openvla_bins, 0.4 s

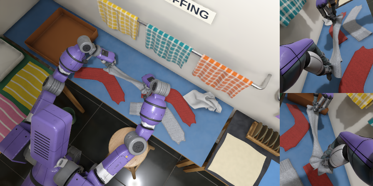R 39 -33 1275, -1 36 93, -43 -85 32, 0, tips 14 41 125, 21 53 126, 3 51 126, -13 47 122. L -178 -160 1320, -1 35 94, -100 -6 1, 0, tips 15 -39 125, 21 -53 126, 6 -51 127, -13 -47 122. Base. Camera 2126, 1 -35 -93

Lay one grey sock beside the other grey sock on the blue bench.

128 128 128 128 128 128 1 128 128 128 128 128 128 128 128 128 128 128 128 128 128 128 128 128 128 0 128 128 128 128 128 128 128 128 128 128 128 128 128 120 128
